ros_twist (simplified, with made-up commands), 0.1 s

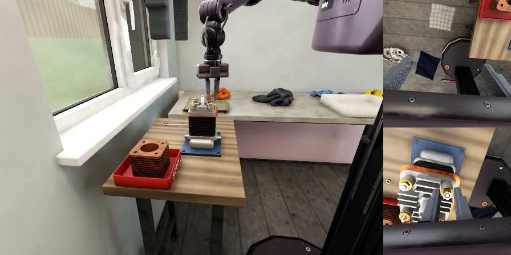R 398 -232 192, 0 0 -100, -96 -29 0, 20. L 434 227 399, 0 0 -100, 0 -100 0, 110. Base. Camera 369 512 383, 14 -91 -40, -99 -14 -2

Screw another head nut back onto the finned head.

right_twist: {linear: {x: -0.004, y: 0.001, z: -0.001}, angular: {x: -0.02, y: 0.01, z: 2.20}}
right_gripper: {position: 0.020}
left_twist: {linear: {x: 0.000, y: 0.000, z: 0.000}, angular: {x: 0.00, y: 0.00, z: 0.00}}
left_gripper: {position: 0.110}
cmd_vel: {linear: {x: 0.000, y: 0.000}, angular: {z: 0.00}}
